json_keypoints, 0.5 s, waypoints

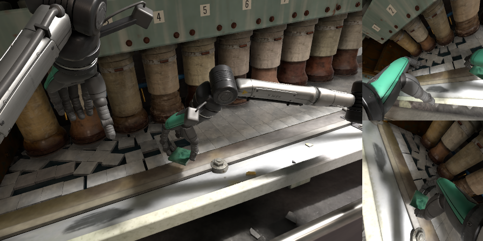R 574 -66 66, 2 3 -100, 94 34 3, 48, tips 15 13 124, 24 77 126, 6 77 125, -10 41 58, -22 41 52. L 587 105 234, 0 0 -100, -100 0 0, 96, tips 15 12 123, 21 -106 124, 4 -106 125, -13 -107 122, -28 -104 102. Camera 189 205 429, 70 -52 -50, -64 -76 -10
{"right": {"points": [571.6, -69.4, 186.2, 542.2, -77.8, 65.2, 606.4, -54.4, 67.3], "thumb": [14.8, 13.3, 124.1], "index": [23.9, 76.5, 125.5], "middle": [6.3, 76.7, 125.1], "ring": [-9.8, 41.4, 58.0], "little": [-21.8, 41.4, 52.4]}, "left": {"points": [586.9, 104.9, 353.7, 528.9, 104.8, 233.7, 644.9, 104.9, 233.7], "thumb": [15.1, 12.0, 123.1], "index": [21.1, -105.7, 124.2], "middle": [4.0, -106.2, 125.3], "ring": [-12.5, -106.9, 121.5], "little": [-28.1, -104.4, 102.2]}}

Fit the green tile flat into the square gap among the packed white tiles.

{"right": {"points": [653.1, -149.6, 174.1, 636.8, -134.0, 53.2, 689.1, -145.7, 56.6], "thumb": [15.2, 21.1, 123.4], "index": [23.6, 73.1, 125.2], "middle": [6.2, 73.1, 124.4], "ring": [-9.8, 41.7, 57.7], "little": [-21.3, 40.7, 52.7]}, "left": {"points": [586.9, 104.9, 353.6, 529.0, 104.9, 233.6, 645.0, 105.0, 233.6]}}
